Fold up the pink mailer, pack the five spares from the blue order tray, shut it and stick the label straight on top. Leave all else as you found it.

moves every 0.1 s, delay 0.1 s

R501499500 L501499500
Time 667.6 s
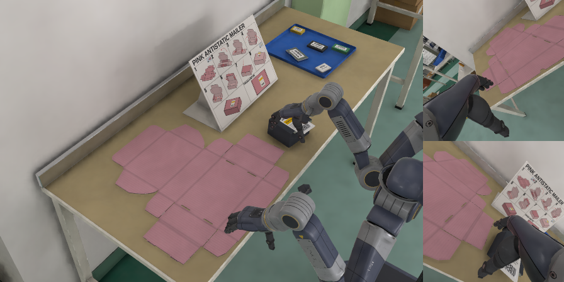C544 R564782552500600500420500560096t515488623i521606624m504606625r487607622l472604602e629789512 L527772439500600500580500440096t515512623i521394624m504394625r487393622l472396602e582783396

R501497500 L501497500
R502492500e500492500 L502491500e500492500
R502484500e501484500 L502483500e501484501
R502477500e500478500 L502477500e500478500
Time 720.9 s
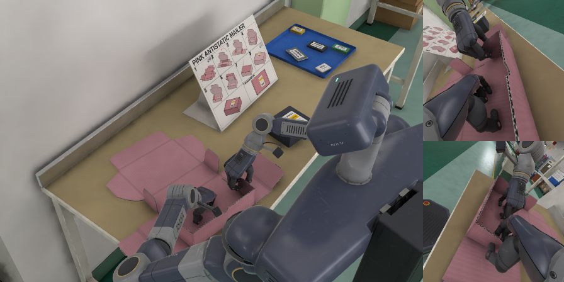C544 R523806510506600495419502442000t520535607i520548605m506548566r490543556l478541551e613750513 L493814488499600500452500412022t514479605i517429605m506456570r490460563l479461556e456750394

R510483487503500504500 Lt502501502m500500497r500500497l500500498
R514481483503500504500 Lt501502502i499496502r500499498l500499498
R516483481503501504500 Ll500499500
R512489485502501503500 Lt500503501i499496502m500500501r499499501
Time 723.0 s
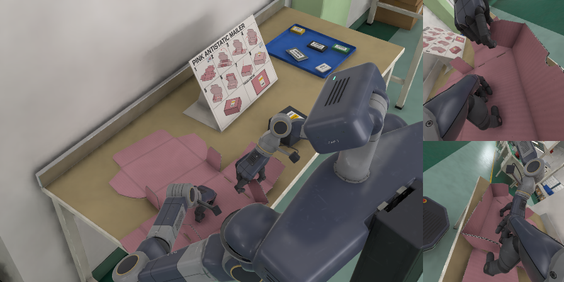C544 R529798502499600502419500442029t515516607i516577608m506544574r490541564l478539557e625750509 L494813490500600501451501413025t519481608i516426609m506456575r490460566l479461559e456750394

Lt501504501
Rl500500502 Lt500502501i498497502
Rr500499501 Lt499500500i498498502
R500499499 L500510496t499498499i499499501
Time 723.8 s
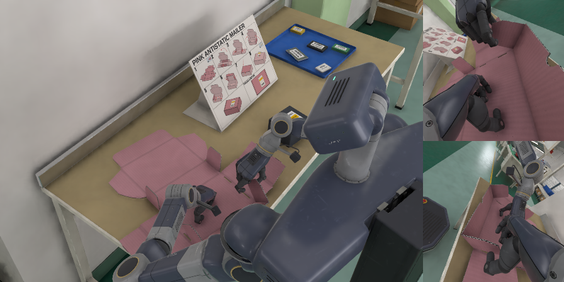C544 R531791501498600503419500442029t515516607i516577607m506544574r490540566l478539559e627748510 L494813489501600502452502412026t518481606i516424607m506456575r490460566l479461559e456751394

R482473494501504500500 L500518494i500506502
R467484492500507500500e472491517 L498504494497502501500i500507502
R454496492498510499500e461495517 L494485494497504501500i500508502
R449504491498511499500e454499513 L485469496499505500500t500498500i500506502
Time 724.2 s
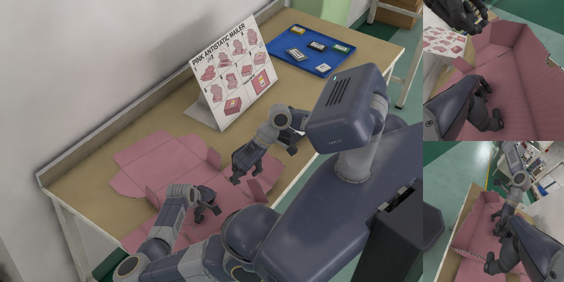C544 R521784499499600503414500449029t515516607i516577607m506544574r490540566l478539559e615745516 L493812488500600500451500413021t517479606i517429609m506456575r490460566l479461559e455749394

R450507489498511499500e454501508 L476462497500505500500t500497500i500501499
R462516491499509500500e465505501 L469467497500505500500i500499498
R477527494500506501500e480511495 L464473498500506500500
R488535498i499503501e490515492 L464474498500507500500
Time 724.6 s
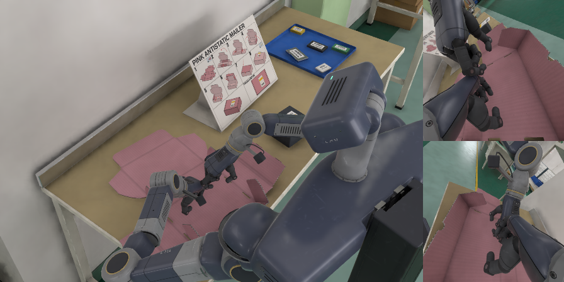C544 R501791494500600500408500462029t515516607i517577607m506544574r490540566l478539559e601747517 L479797487501600499444500417017t517476606i517431608m506456575r490460566l479461559e451742391

R494536499500502500500e494515491 L460476499500506501500
R496534499500502500500e496514490 L458481501500506500500
R496534497e496513490 L458487505500506500500
R497530497e497512491 L460498512500507500500
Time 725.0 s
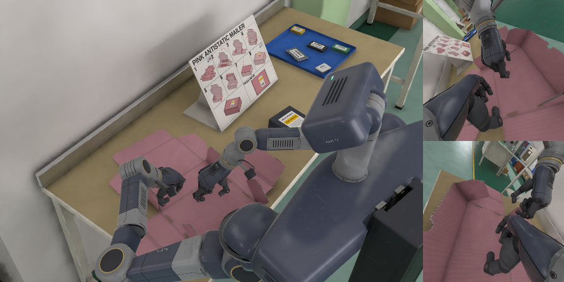C544 R498804494500600500407500464029t515516607i516578608m506544574r490540566l478539559e598753513 L463789487500600500437500422017t517476606i517431608m506456575r490460566l479461559e449736393

R499526499501501500500e498510493 L462509519500508501500
R500521500e498508494 L475510516500506501500
R501517500e499507495 L491504507
R502517499500500500500e499506496
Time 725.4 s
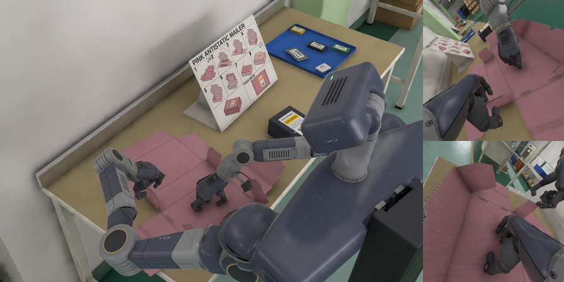C544 R497813494500600500406500465029t516517607i516577607m506544574r490540566l478539559e598756511 L450792494500600499430500428017t517476606i517431608m506456575r490460566l479461559e450735404

Rt501499501 L499501499
Rt501499501i500499501 L498502500500500500500
hold
Rt501498501 Lt500499500i500502500
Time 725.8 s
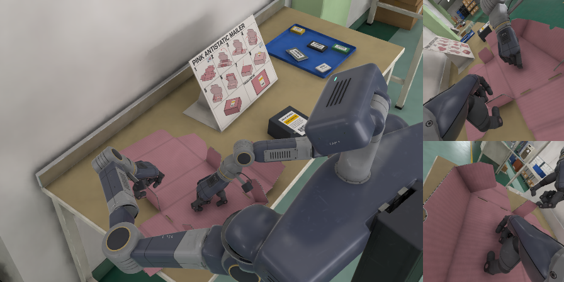C544 R497813494500600500406500465028t515517606i516578607m506544574r490540566l478539559e597756511 L450792493500600500430500428017t517476606i517431608m506456575r490460566l479461559e450735404

L500503501t501496500i501505500
Rt501498501 L500506502
Ri499499502 L500507502t500496500i500505500
L500508502i500505500
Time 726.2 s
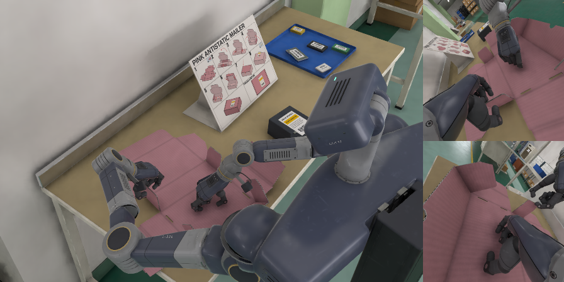C544 R497813494500600501406500465029t516517606i516578607m506544574r490540566l478539559e597756511 L450793494500600500430500428012t518472606i518435608m506456575r490460566l479461559e451736405

Ri499499502 L499508502t500498500i501505500
L499508503500499500500t500498500i501505500
R502517500t502498501 L500507503t500497500i500505500
L500508502t500496500i500505500
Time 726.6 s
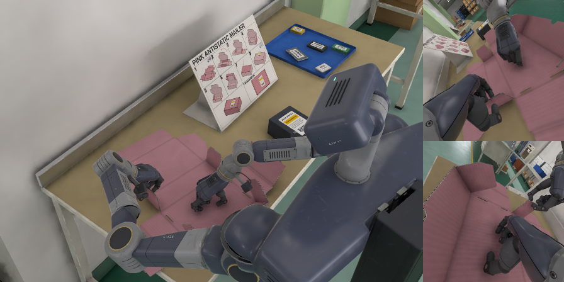C544 R497813494500600501406500465029t516516607i516577607m506544574r490540566l478539559e597756511 L450797495500600500431500428005t517469606i519442608m506456575r490460566l479461559e452737406

L500508502t500496500i500505500
L500509502t500496500i501505500m500500501
L500509502t500497500i500501500
Lt500497500
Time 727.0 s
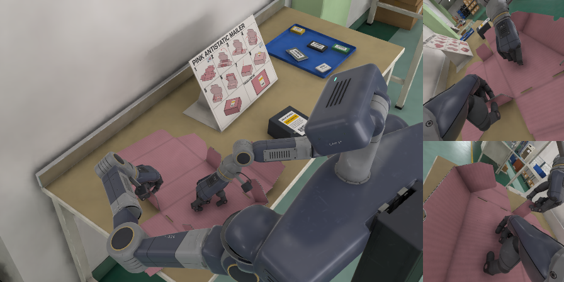C544 R497813494500600501406500465029t516516607i516577607m506544574r490540566l478539559e597756511 L450798495500600501431500428000t517464606i519447608m506457570r490460566l479461559e452738407

Ri499500502 Lt500497500
Lt500496497i501506497m500499504
Lt502487491i503515490m500499502r500500497l500499498
Lt503479485i505521484m500499499l501500497
Ri499501502 L502504495503499504500t503478485i505521483m500499498r500500497l501500497
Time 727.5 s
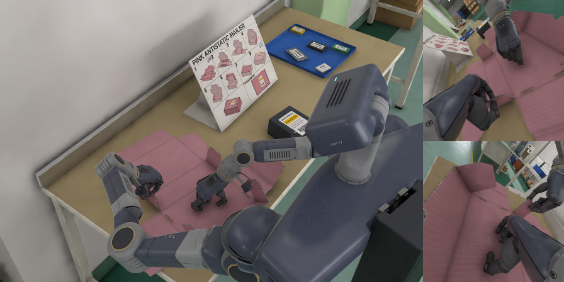C544 R497813494499600501406500465029t516516607i516577607m506544574r490540566l478539559e597756511 L451798496500600501431500428000t518462605i519448607m507457568r490459564l479461557e453738407

L508500488508499509500t504477484i505521483m500500497r500500497l501500498e492505464
L513499482511500512500m500500497r500500497l500500498
L516500479512501513500m500500497r500500497l500500498
L517503479512500513500t504478484i505522483m500499498r500500497l500500498
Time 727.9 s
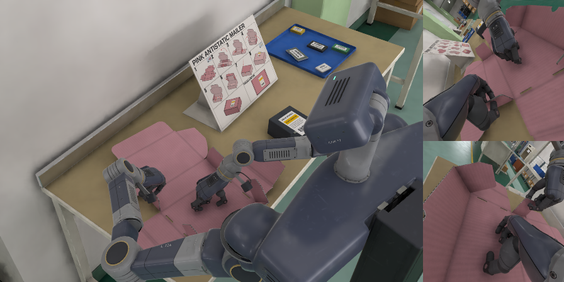C544 R497813494500600500406500465029t516516607i516577607m506544574r490540566l478539559e597756511 L453796492485598515431500427000t517462606i519448607m507456565r490460561l479461555e450741390

L517506479512500513500
Ri499502502 L516510480512500514500m500499499r500499497l500499498
L515513480512500514500e513516463
L514516481512500513500
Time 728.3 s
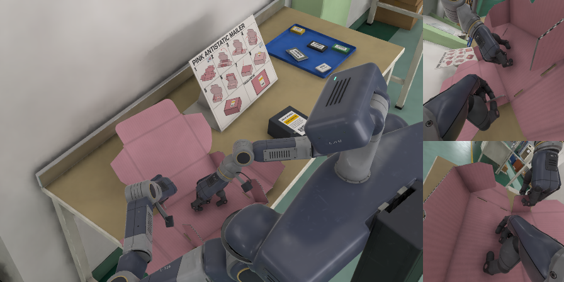C544 R497813494499600500406500465029t516517607i516577607m506544574r490540566l478539559e597756511 L460797486465588534431500428000t517462606i519448607m507455563r490459558l479460552e455748373

L513518483511500513500r499499499l500499499
Ri499502502 L509514488507500509500
L504509495502499503500
L500506498i505522481r500498499l500499500
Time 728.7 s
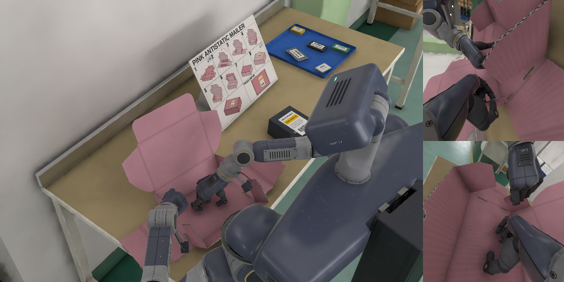C544 R497813494499600501406500465029t516517607i516577607m506544574r490540566l478539559e597756511 L464800481452574546431500428000t515462606i519448608m507454562r490458556l478459551e463755364

Rt501498500i499503502
hold
R502515499t501501501i500499502
R505496501499498499500t500505500i500496501
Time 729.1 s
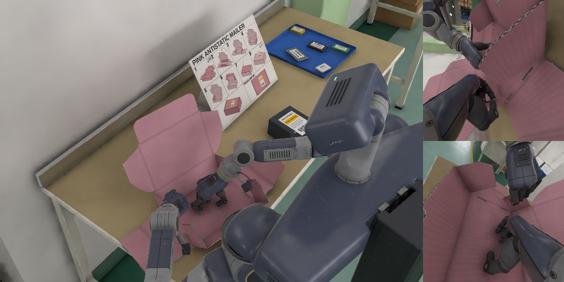C544 R497813494499600500406500465028t516517606i516577607m506544574r490540566l478539559e597756511 L464800481452574546431500428000t515462606i519448608m507454561r490457556l478458551e463755364

R508469504499496499500i501495500
R507445506500496501500t500505499i501494499e507477516
R510437506500496501500i501496500e506472518
R521445505503494502500e517477512
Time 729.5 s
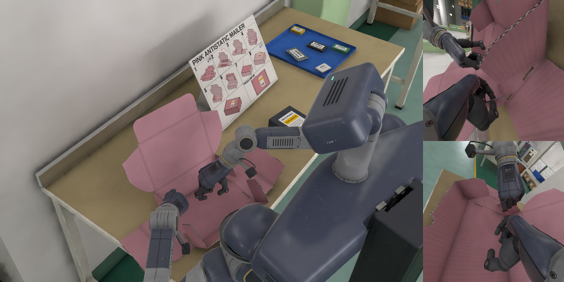C544 R500794496500600500409500460019t516523606i517571608m506544574r490540566l478539559e600748517 L464800481452575546431500428000t515462606i519448608m507454561r490457556l478458551e463755363

R535456506507492503500e532484505
R550473506510491505500e550492495
R560488506513490507500t501505499i501493497m500500499r500500499l501500499e564501481
R561505504515490508500t500499501i499500500m500499500r500500501l501500500e569509466
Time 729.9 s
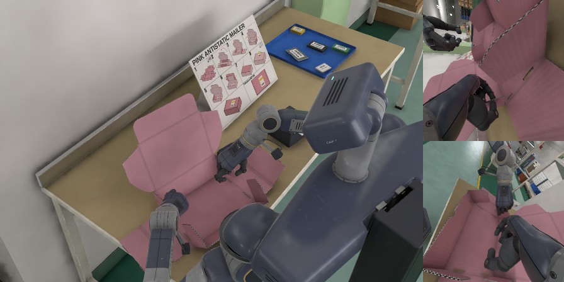C544 R523781501488598517415499447014t517526606i518566607m506544574r490540565l479539559e621744515 L464800481452575546431500428000t515462606i519448608m507454561r490457556l478458551e463755363

R555518501515491509500t500502500i500497499m500500499r500500499e566512453
R535516498510494506500t500499501i499503501m500500501r500500501e543508463
R513506498504497502500e515503485
hold
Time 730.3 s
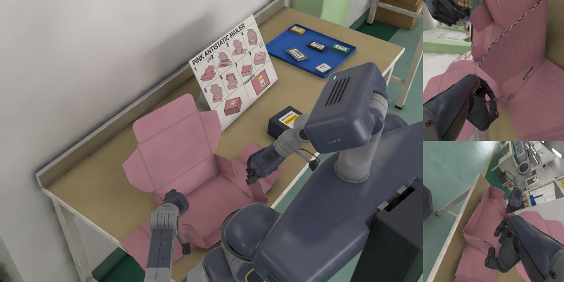C544 R535786501479594527420499440016t517525607i517569607m506543574r490540566l479539559e641748501 L464800481452575546431500428000t515462606i519448608m507454561r490457556l478458551e463755363

hold
hold
Lt507477484
hold
R501499497
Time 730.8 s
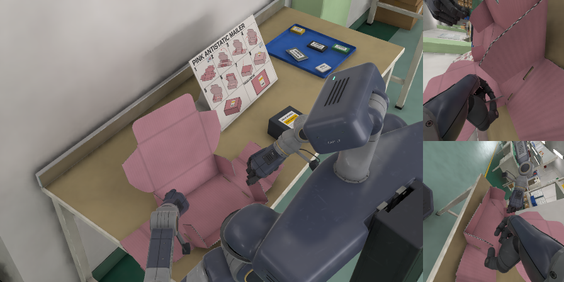C544 R535786501479594527420500440016t517525607i517569608m506543575r490540566l479539559e640748501 L464800481452575546431500428000t516462606i519448608m507454561r490457556l478458551e463755363

hold
hold
hold
R499511500t501505499i501495500
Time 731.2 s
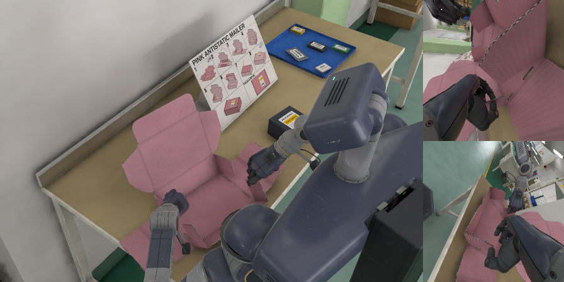C544 R535786501479594527420500440016t517525607i517569608m506543575r490540566l479539559e641748501 L464800481452575546431500428000t516462606i519448608m507454561r490457556l478458551e463755363

R498521501
R497525502500499500500t500504500i500495500
R497523501t500502500i500495500
R498514500i500495500
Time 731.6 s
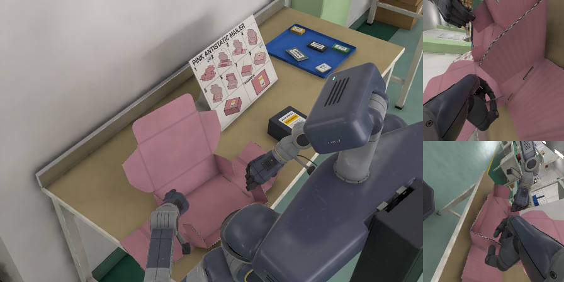C544 R534795502479594527420500440008t517530606i518563608m506543575r490540566l479539559e640751499 L464800481452575546431500428000t516462606i519448608m507454561r490457556l478458551e463755363

Rt500502500i501495500
R500500500t500503500i501495500
Rt500504500i501495500
Rt500504500i500495500
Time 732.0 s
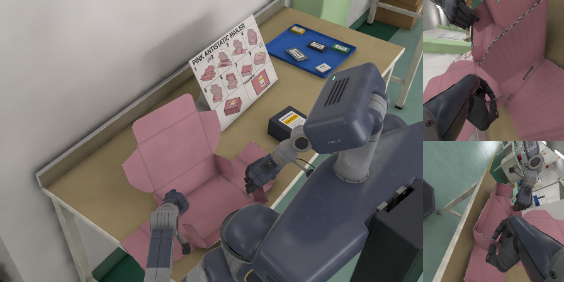C544 R534797502479594527420500439002t517533606i519557608m506543575r490540566l479539559e640752498 L464800481452575546431500428000t516462606i519448608m507454561r490457556l478458551e463755363

Rt500499500i500495500
R500500499t500499500i500499500
Rt501506497i501495497m500500498r500500498l500500499 Lt508477483i505521482
Rt502516492i503488491m500500497r500500497l500500498
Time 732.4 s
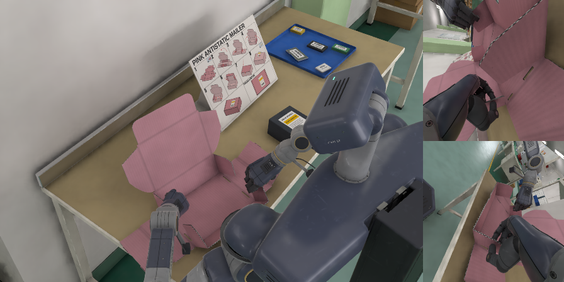C544 R534797502479594527420500439000t518534606i519551606m506544573r490540566l479539559e640752498 L464800481452575546431500428000t516462606i519448608m507454561r490457556l478458551e463755363

Rt503523486i504481486m500500497r500500497l500500497
Rt503523485i504484487m500500497r500500497
R499500500t503524484i504482486m500500497r500500497l501501497
R495501504499500499500t503524484m500500497r500500497
R491502508498500498500m500500497r500500497l501501498
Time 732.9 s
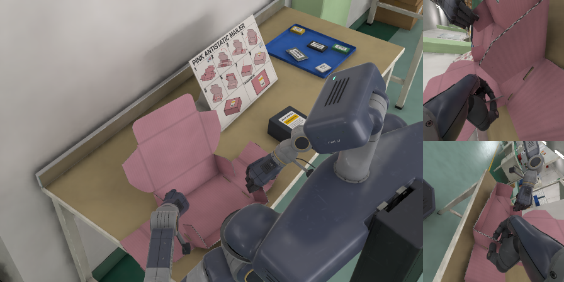C544 R534797502480594526421500439000t518536606i520550606m506545570r490540561l479540555e639752499 L464800481452575546431500428000t516462606i519448608m507454561r490457556l478458551e463755364

R490504510497500498500t503524483m500500497r500500497l500500498
R490505510497500498500
R490507510498500498500m500500497r500501497l500500498
R490508510498500498500
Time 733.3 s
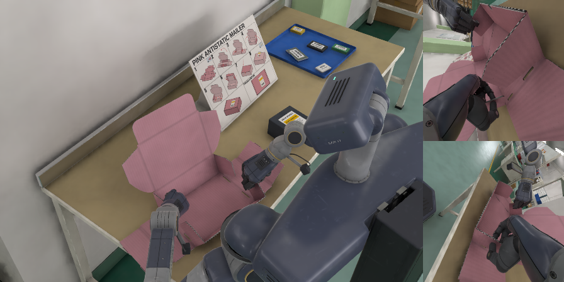C544 R530798506483596522421500439000t518536606i520549606m506546569r490540559l479540553e633751504 L464800481452575546431500428000t516462606i519448608m507454561r490457556l478458551e463755364

R490510510497500498500
R491511509497500498500m500500497r499501499l500501499 L499507497499500500500
R492512508497500499500 L500510493502499503500
R492512507498500499500 L501513489506498506500
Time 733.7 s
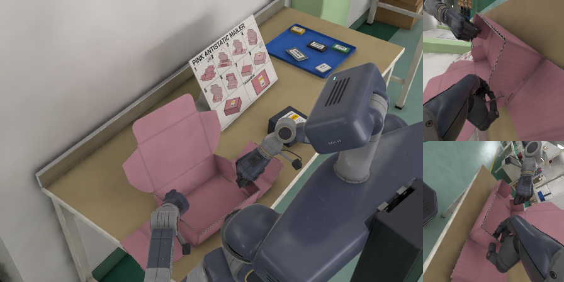C544 R527801510487597518421501439000t519535607i520549606m506548567r490541557l479541551e627751507 L464800481451573547431500428000t516462606i519448608m507454561r490457556l478458551e465757362

R495509504r500502499l500501500 L503515490507498507500
L505516492505498506500
R499504500500501501500 L506515496503499504500
L505513499501499502500
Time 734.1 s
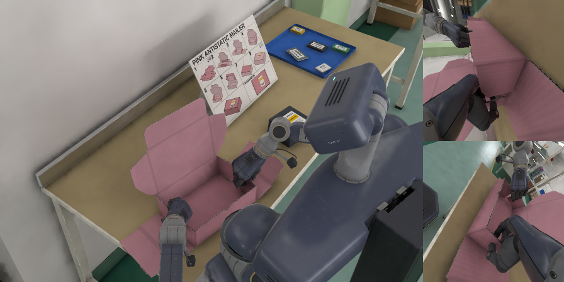C544 R525803511488598517421501439000t519535607i520549606m506549566r490543556l478542551e625752508 L467804478442561554432501427000t516463607i519449608m507454560r490457556l478458551e475764356

L503513500
L502512501
L500511501
Lt506476482
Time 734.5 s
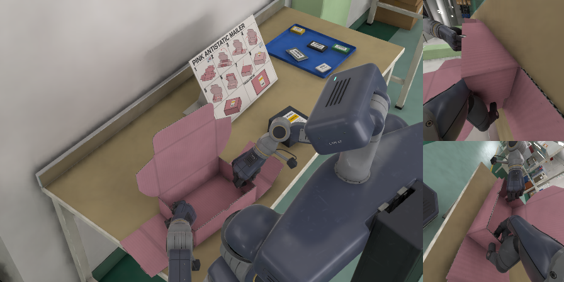C544 R525803511488598517421501439000t519535607i520549606m506549566r490543556l478542551e625752508 L468805479441560554432500426000t515464607i519450608m507454560r490457556l478458551e479766356

hold
hold
R502504497500502501500 L498509499498502498500
R505504493500503501500e510502493 L498509499498503499500
